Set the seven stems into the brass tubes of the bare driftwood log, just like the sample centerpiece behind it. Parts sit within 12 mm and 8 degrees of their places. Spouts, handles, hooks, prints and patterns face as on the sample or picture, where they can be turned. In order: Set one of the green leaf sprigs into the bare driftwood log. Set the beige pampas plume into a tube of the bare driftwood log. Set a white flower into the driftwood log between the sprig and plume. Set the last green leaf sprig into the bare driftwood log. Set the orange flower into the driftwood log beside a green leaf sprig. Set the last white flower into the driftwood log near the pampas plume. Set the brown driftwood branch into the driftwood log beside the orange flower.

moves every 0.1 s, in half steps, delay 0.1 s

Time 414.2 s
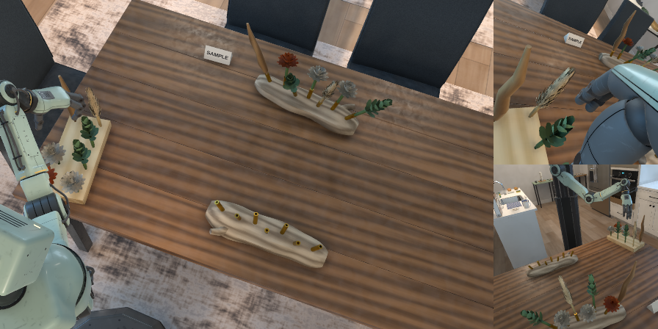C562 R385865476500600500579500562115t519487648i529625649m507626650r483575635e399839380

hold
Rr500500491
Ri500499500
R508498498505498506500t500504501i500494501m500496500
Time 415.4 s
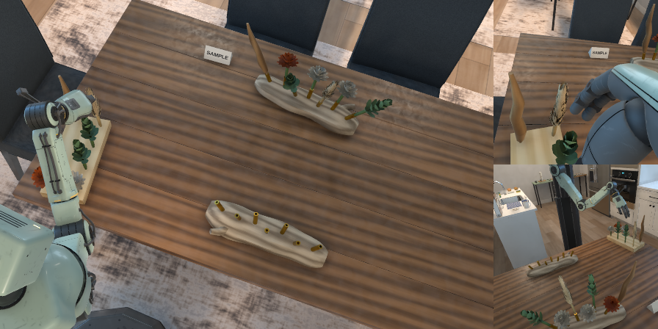C562 R395860476467591523569507572077t520507649i530601650m508605650r487548580e416854368

R534492497523488529500t500510500i500489500m500489500
R532492498523488529500t500510500i500489500m500489500
R533492500523490529500t500509500i500493500m500489500
R533492500523490529500t500509500i500495500m500494500
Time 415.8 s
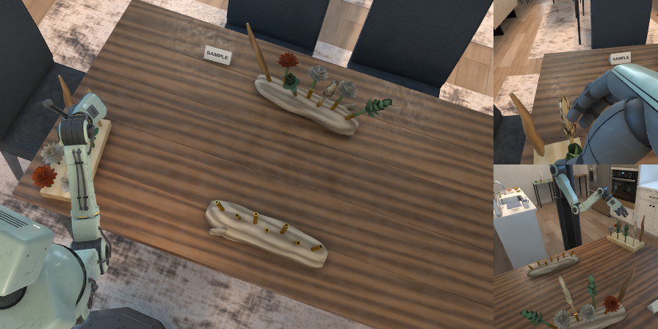C562 R401857476445577534560508579049t520520649i530587650m508590650r487548580e426861358

R533492500523490529500t500509500i500496500m500495500
R533492500523490529500t500503500m500496500
R533494500523488529500i500499500m500499500
R531494501523488529500t500505499i500496499m500497499r500500499
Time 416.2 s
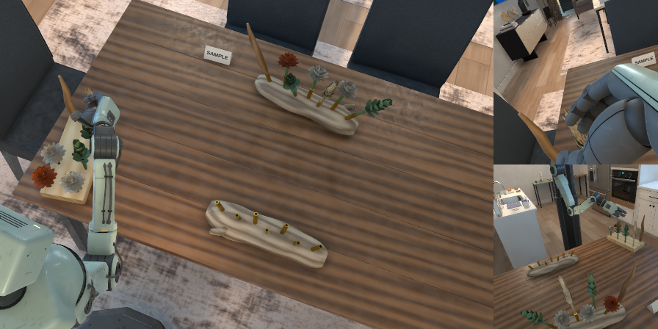C562 R408854476428556540552506585032t520530649i530581650m508582650r487548580e433865350

R531494501523490529500t500502500i500499500m500499500r500501500
R527494501519492526500t500503500i500498500m500498500
R520498500515494522500t500499500i500502500m500500501r500500501
R513498498511496515500
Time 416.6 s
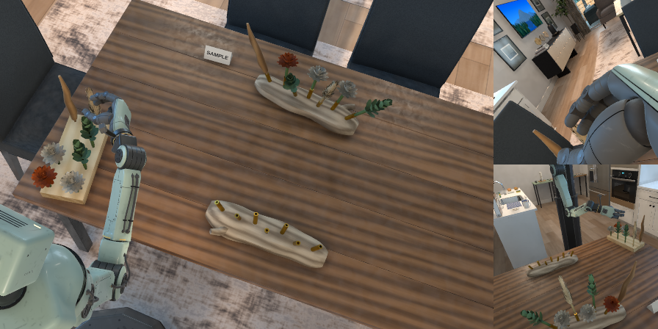C562 R415851476414531541543502590028t520532649i530579650m508580650r487549580e438867345

R506500499506498508500
R503500501502498504500
Rm500500499
hold
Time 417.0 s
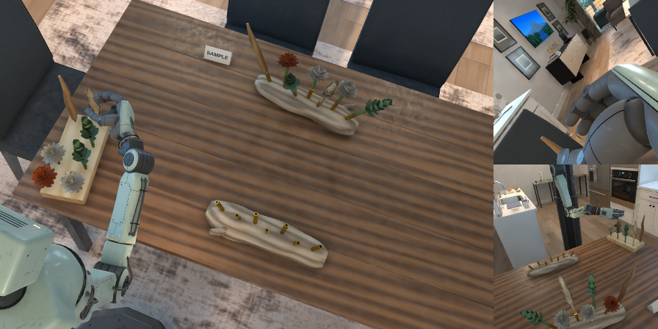C562 R416850476412524540542500591030t520532648i530581650m508580650r487548580e439867344

hold
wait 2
R500504500
hold
R500504500
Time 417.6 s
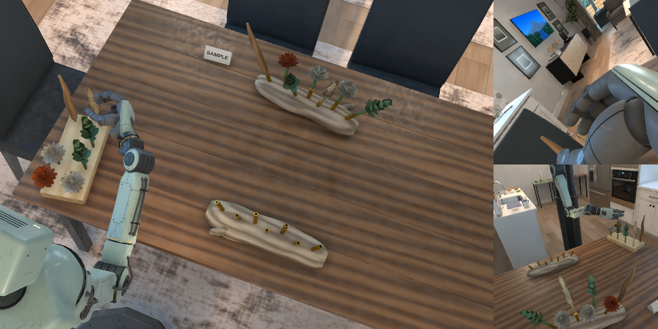C562 R416850476412524540541500591030t520532648i530581650m508580649r487548580e439867344

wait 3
R500504500
R500512500e500508500
R500520500e501518502
R500528500e501528502
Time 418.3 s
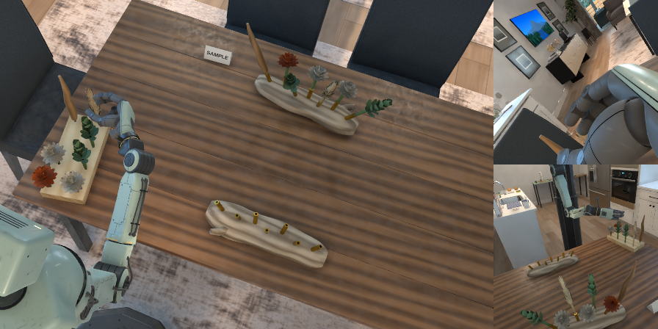C562 R416852476412524540541500591030t520532648i530581650m508580649r487548580e439868344

R500534500e501534502
R500542500e500538500
R500548500e500540500
R500552500e499542498
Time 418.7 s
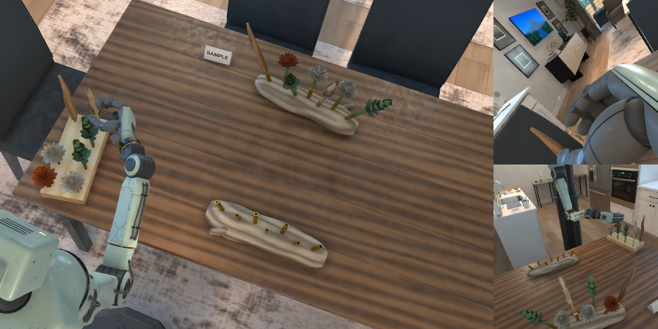C562 R416860476412524540541500591030t520532648i530581650m508580649r487548580e439875344

R502548499e500542500
R502544499e500542500
R500542500e501540502
R500544500e501540502
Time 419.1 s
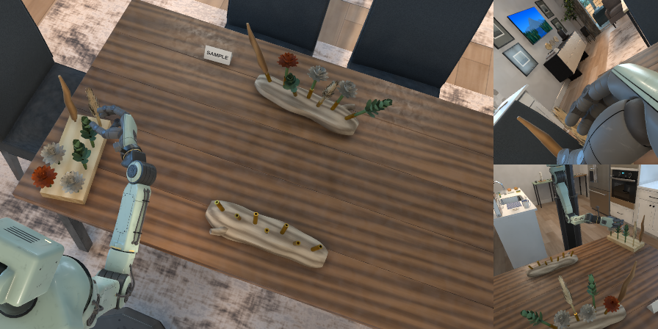C562 R416870476412524540541500591030t520532648i530581650m508580649r487548580e439884344

R500544500e501540502
R500542500e501540502
R500542500e501540502
R500540500e501540502
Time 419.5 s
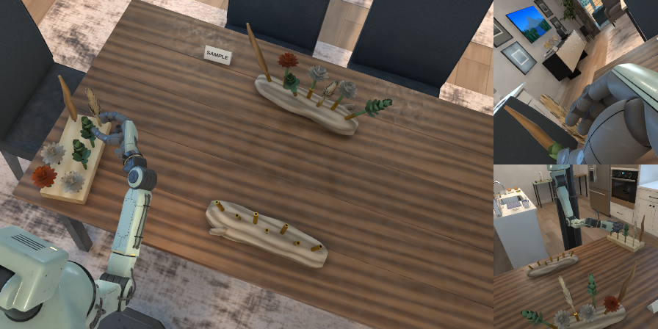C562 R416880476412524540541500591030t520532648i530581650m508580649r487548580e439893344

R500542500e501540502
R500542500e501540502
R500544500e501540502
R500542500e501540502
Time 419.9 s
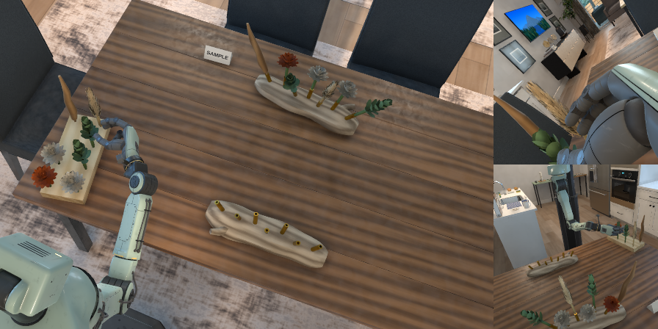C562 R416889476412524540541500591030t520532648i530581650m508580649r487548580e438903344

R500542500e501540502
R500544500e501540502
R500540500e501540502
R500542500e501540502
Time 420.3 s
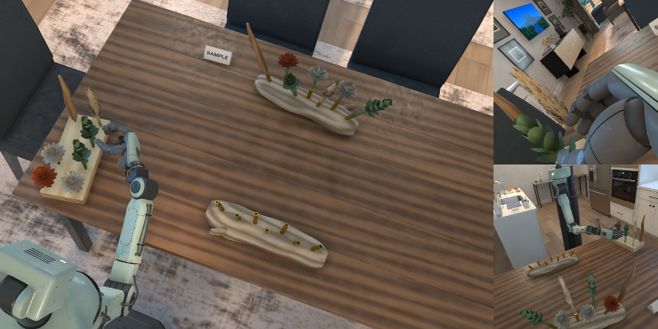C562 R416898476412524540541500591030t520532648i530581650m508580649r487548580e438912344

R500544500e501540502
R500542500e501540502
R502542499e501540502
R502542499e501540502
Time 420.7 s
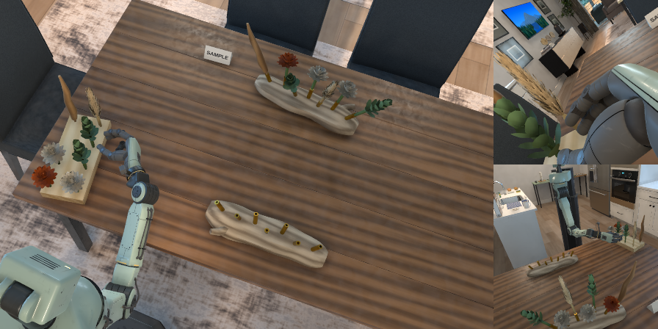C562 R416907476412524540541500591030t520532648i530581650m508580649r487548580e438921344

R500542500e501540502
R500542500e501540502
R500538500e502540504
R500532500e501540506
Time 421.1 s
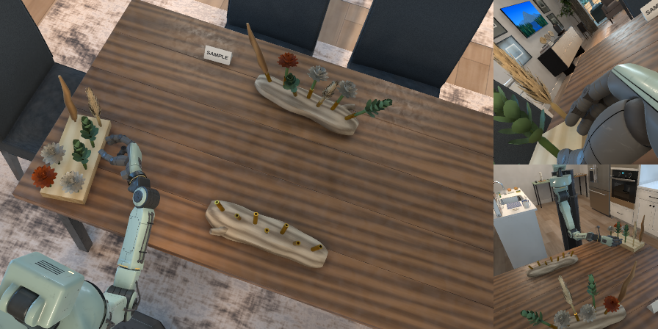C562 R416916476412524540541500591030t520532648i530581650m508580649r487548580e439930344

R500524500e501530506
R500516500e502516504
hold
hold
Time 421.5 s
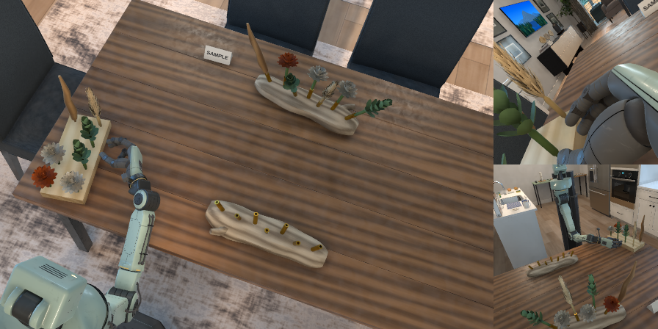C562 R416920476412524540541500591030t520532648i530581650m508580649r487548580e439937344

hold
hold
R480504509
R460504519
R453504522502502499500
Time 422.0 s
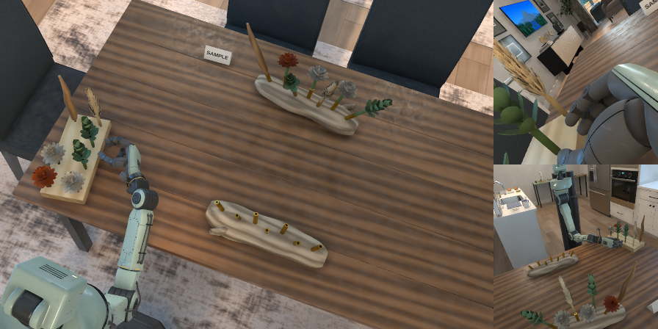C562 R413920477412524540541500591030t520532648i530581650m508580649r487548580e438937345

R453504522
R458502520
R467502515
R482502509
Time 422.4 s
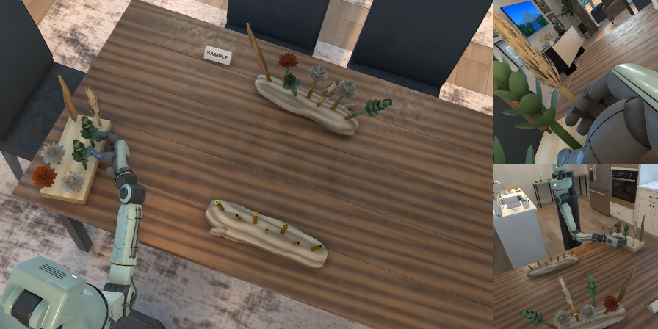C562 R403920482412524541542500591030t520532648i530581650m508580649r487548580e435936348

hold
hold
Rt500501500i500499500m500499500
Rt500504500i500496500m500496500
hold
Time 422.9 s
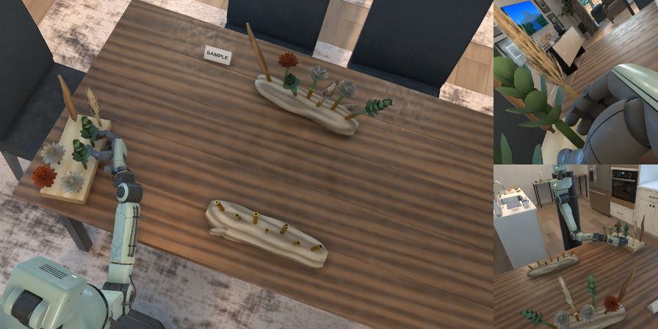C562 R402920483412524541542500591029t520532648i530580650m508580649r487548580e435935349

Rt500504500i500496500m500496500
Rt500503500i500496500m500496500
Rt500503500i500496500m500496500
Rt499503500i500496500m500496500
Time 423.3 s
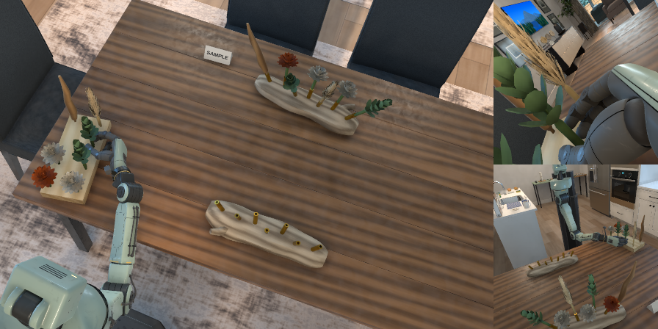C562 R402920483412524541542500591019t520537648i530575650m508574650r487548580e435935349

Rt499503500i500496500m500496500
Rt500503500i500496500m500496500
Rt500504500i500496500m500496500
Rt500504500i500495500m500496500
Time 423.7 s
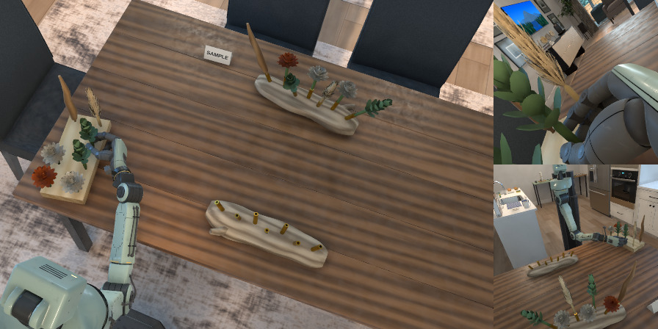C562 R402920483412524541542500591010t519540648i530570650m508570650r487548580e435935349

Rt500499500i500495500m500501500
Rt500501500i500499500m500499500
Rt501506498i500499499m500497498r500500499
Rt501512497i499497499m500494498r500500496
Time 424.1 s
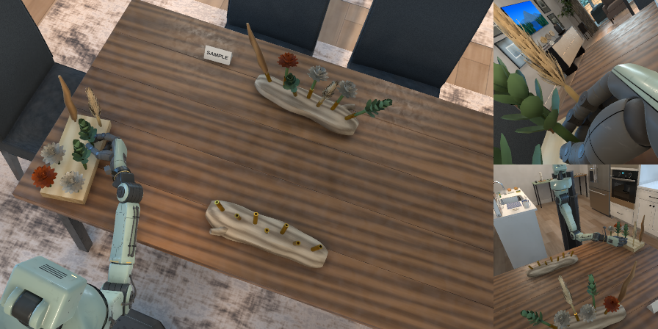C562 R402920483412524541542500591009t519540649i531567650m508569650r487548580e435935349

Rt501514496i499495498m500493497
Rr500500496
Ri499494497m499493497r500500497
Ri499494498r500500497
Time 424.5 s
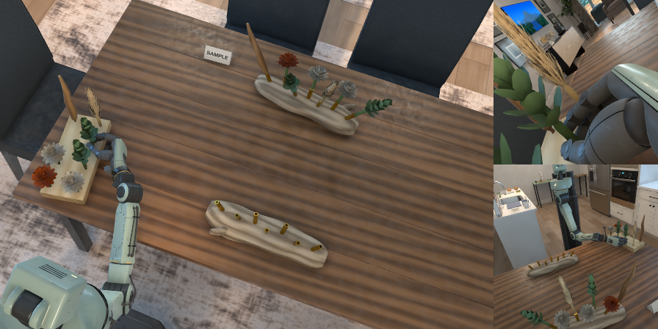C562 R402920483412524541542500591006t520543648i530567650m509569650r487548575e435935349

Rr500500497
Rr500501497
hold
Rr500501497
hold
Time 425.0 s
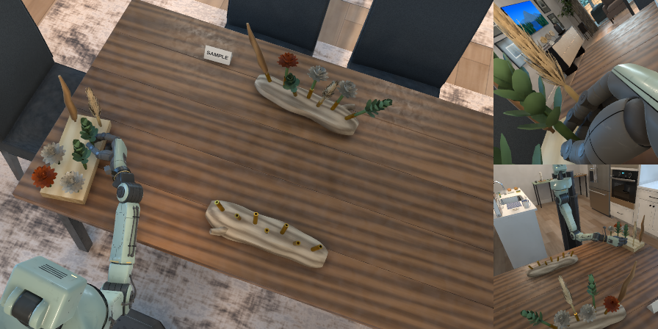C562 R402920483412524541542500591006t519542648i531567650m508569650r487549571e435935349

Rr500501497
R500500500
R500482500
R500460500r500501499
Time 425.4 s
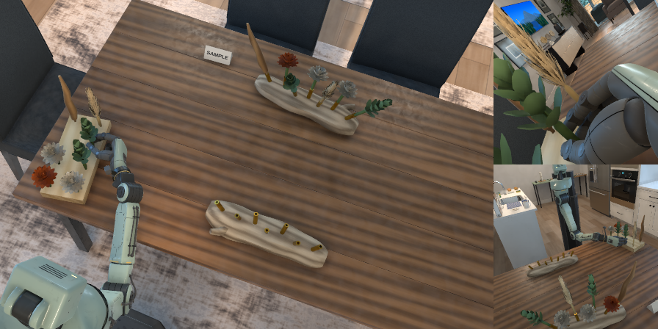C562 R402920483412524541542500591006t519542648i531567650m508569650r486550568e435935349

R500448500
R502446499
R512452492499500498500
R528462484498500496500
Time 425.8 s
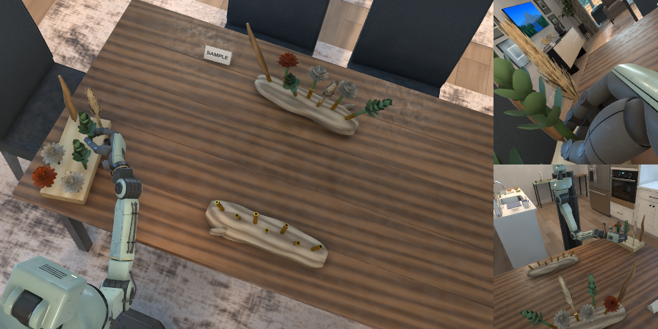C562 R402908482412524541542500591006t519542648i531567650m508568650r486551567e435934352

R555474472497502495500
R578482459498504490500
R590490453496506486500
R596492450496506486500
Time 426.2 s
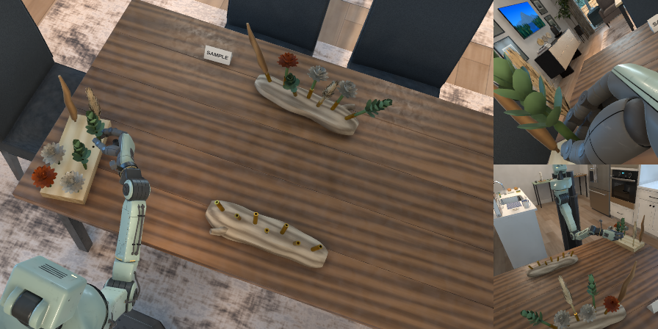C562 R413903477414529543544499590006t519542648i531567650m508568650r486551567e438934351

R595490448496506486500
R595486448496506486500
R596480450496504486500
R596476450496504486500
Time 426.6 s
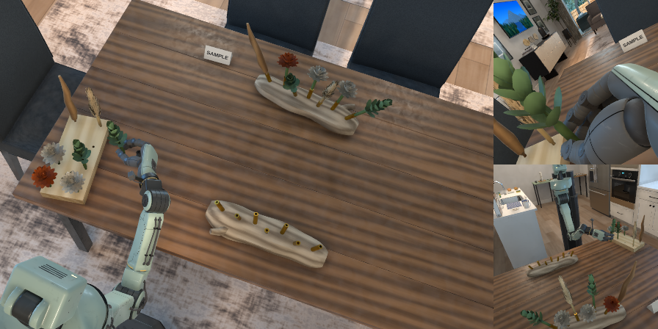C562 R435900465420539546549497587006t519542648i531567650m508568650r486551567e444935347

R595478448495506485500
R595482448495506485500
R596482450496506486500
R596484450496506486500
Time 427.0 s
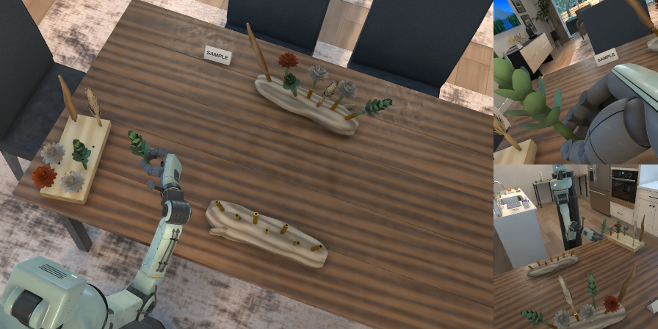C562 R456895454428549548553494585006t519542648i531567650m508568650r486551567e453934346

R596486450495506485500
R596484450495506485500
R596480450496506486500
R594478451496504486500
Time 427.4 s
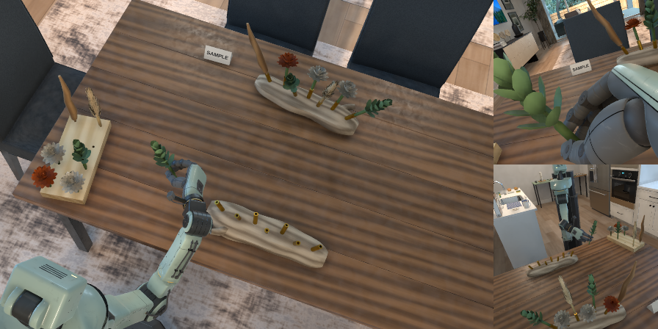C562 R478892443436558550557491582006t519542648i531567650m508568650r486551567e463931346

R589480453496504486500
R576486459497504488500
R553502472497504493500
R533516485498502496500
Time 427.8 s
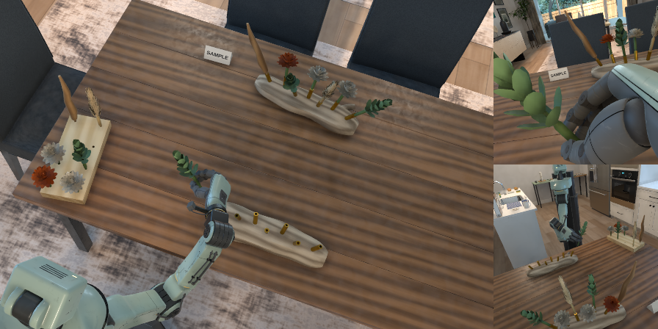C562 R498887432444565551559488580006t519542648i531567650m508568650r486551567e474927345

R514518493
R507514497
hold
hold
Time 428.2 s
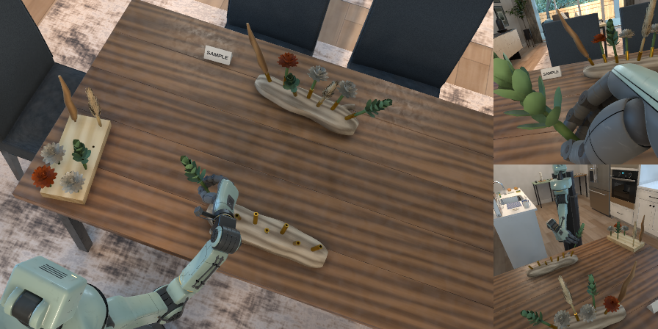C562 R503890430445566551559487580006t519542648i531567650m508568650r486551567e475927343

hold
R506516499
R514530498
R516534497
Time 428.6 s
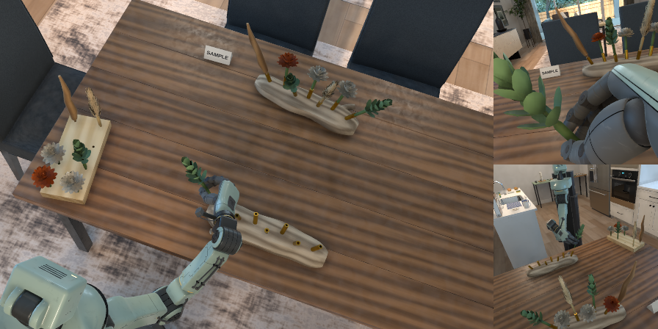C562 R504893430445566551559488580006t519542648i531567650m508568650r486551567e475928343

R514528496
R509520496
R505514497
R504512498
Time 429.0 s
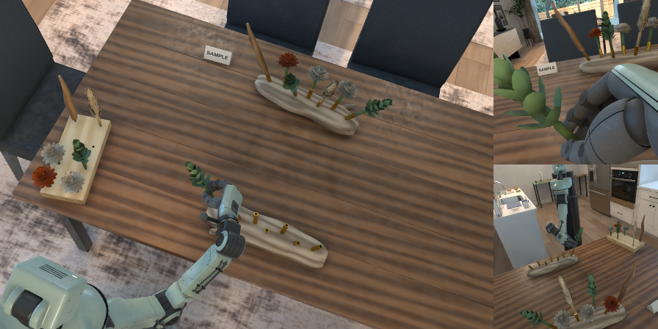C562 R506898429445566551559487580006t519542648i531567650m508568650r486551567e473929340

R504510498
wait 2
R500502500
hold
R502504499
R505514497
